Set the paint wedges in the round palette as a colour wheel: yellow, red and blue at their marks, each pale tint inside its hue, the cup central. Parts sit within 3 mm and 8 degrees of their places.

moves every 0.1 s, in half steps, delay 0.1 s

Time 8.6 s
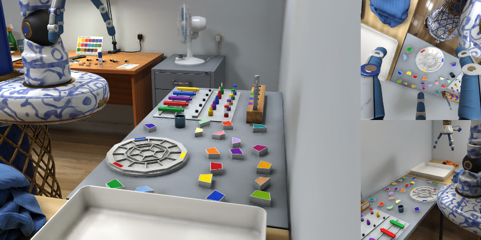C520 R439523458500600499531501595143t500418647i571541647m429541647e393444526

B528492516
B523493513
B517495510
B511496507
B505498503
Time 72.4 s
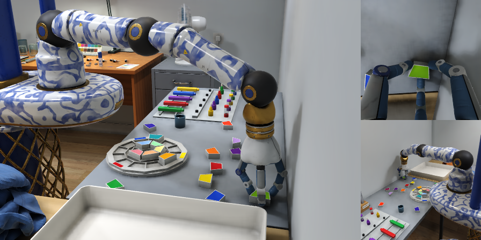C520 R543610425510599499573492432036t500473646i522513646m478512646e477528476

R477446528498472502500
R458450552497448505500
R443462571497428507500
R434478587497416507500
R427492592497408507500
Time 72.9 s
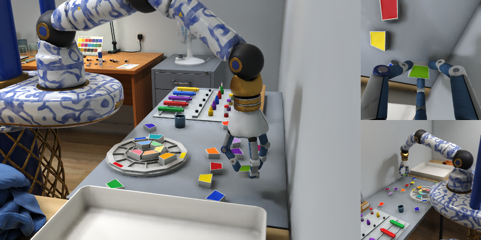C520 R533597438508600500595493470036t500473646i522513646m478513646e475494488

R425498594499404506500e470420536
R425500594501406508500
R425500594501406508500
R425500594503404506500
R427500594505406505500
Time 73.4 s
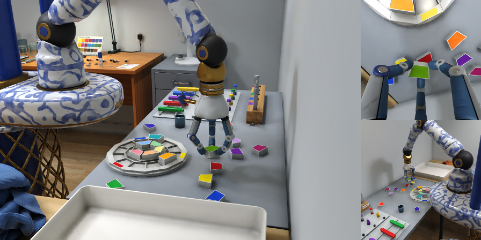C520 R513597464502600502583497555036t500473646i522513646m478513646e465474495

R429498592505406505500
R430498585505410505500
R437502578507420503500
R454512559507440503500t500503499i497496498m501499500
R470520538505460503500
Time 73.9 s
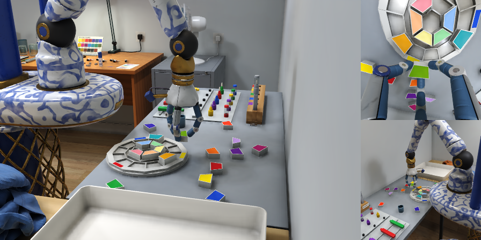C520 R495598488496600505517496598036t500473646i522513646m478513646e457466498

R485524519502480502500
R495522507i498497499m500499500
R500512500
R502504498
hold
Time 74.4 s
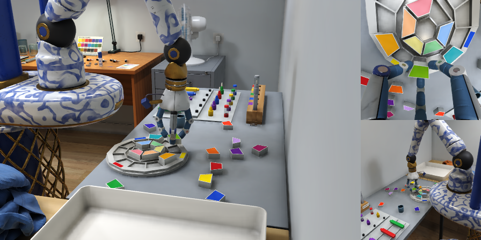C520 R493602491494600505504495600036t500473646i523513646m478512646e459468497

hold
R498506502500502498500
R496514503499504496500
R498518502
R500520500500500498500
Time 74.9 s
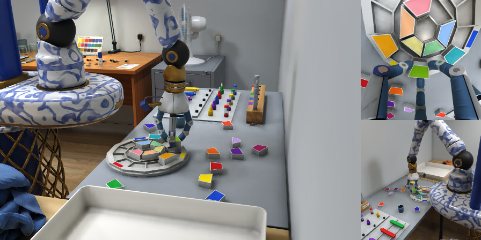C520 R492605492496600505506495600036t500473646i523513646m478512646e461469497

R500518500
R500516500t500502500i498498500m501500500
R500510500t500501500i499499500
R500506500t500499500i501500500m499500500
Rt500498500i501501500m498501500
